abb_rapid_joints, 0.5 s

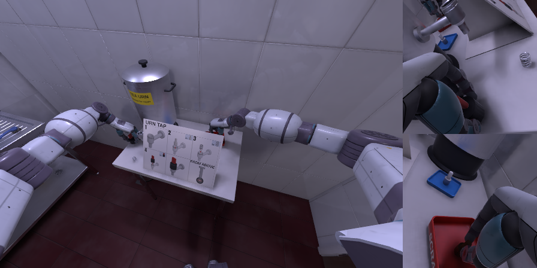R joints 71 49 -80 91 73 -33 -5, 732 -175 51, 7 7 -100, 70 71 10, 0, tips 22 43 153, 24 72 155, 9 55 82. L joints 73 39 -66 46 108 -79 -97, 773 376 37, 0 1 -100, 6 100 1, 32, tips 20 -31 153, 34 -84 154, 9 -84 154. Torso joints 543. Base. Camera 141 -10 721, 67 -8 -74, -12 -99 0
T_ROB_R: MoveAbsJ [70.7,49.3,-80.1,91.1,72.6,-33.2,-5.1], vmax, fine, tool0;
T_ROB_R: g_MoveTo 0.0;
T_ROB_R: Set_thumb [21.8,43.4,152.8];
T_ROB_R: Set_index [24.2,71.7,154.8];
T_ROB_R: Set_middle [8.7,55.1,81.7];
T_ROB_L: MoveAbsJ [72.8,38.9,-66.3,45.7,108.2,-79.1,-97.3], vmax, fine, tool0;
T_ROB_L: g_MoveTo 31.9;
T_ROB_L: Set_thumb [20.5,-31.4,152.9];
T_ROB_L: Set_index [33.6,-83.8,154.4];
T_ROB_L: Set_middle [8.5,-83.7,154.4];
Set_torso [542.8];
Set_base [0.0,0.0,0.0];

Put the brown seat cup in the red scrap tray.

T_ROB_R: MoveAbsJ [70.6,49.2,-80.0,90.9,72.6,-33.2,-5.2], vmax, fine, tool0;
T_ROB_R: g_MoveTo 0.1;
T_ROB_R: Set_thumb [22.5,46.9,151.9];
T_ROB_R: Set_index [25.3,67.8,153.5];
T_ROB_R: Set_middle [8.7,55.1,82.3];
T_ROB_L: MoveAbsJ [72.8,38.9,-66.3,45.6,108.2,-79.2,-97.3], vmax, fine, tool0;
T_ROB_L: g_MoveTo 17.0;
T_ROB_L: Set_thumb [22.8,-51.7,147.9];
T_ROB_L: Set_index [31.9,-72.2,151.4];
T_ROB_L: Set_middle [8.2,-74.1,150.8];
